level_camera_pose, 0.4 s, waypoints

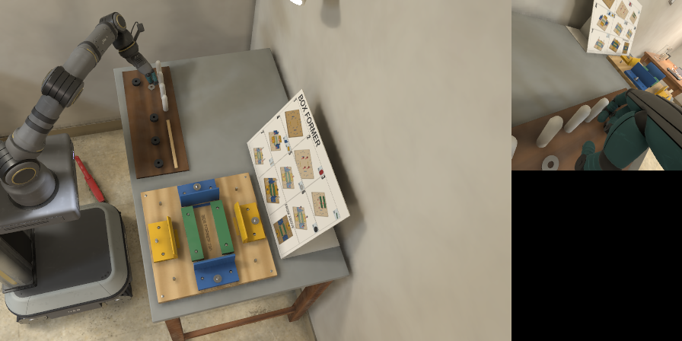R -237 1283 1029, 13 98 11, 63 0 -78, 19, tips 14 17 90, 14 62 91, 6 37 62. Base. Camera 1375, 8 88 47, 100 -9 0
R441821507513598511563500422019t500500500i500500500m500500500 B500500500

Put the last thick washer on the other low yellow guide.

R439835515519598510545500411020t501500500
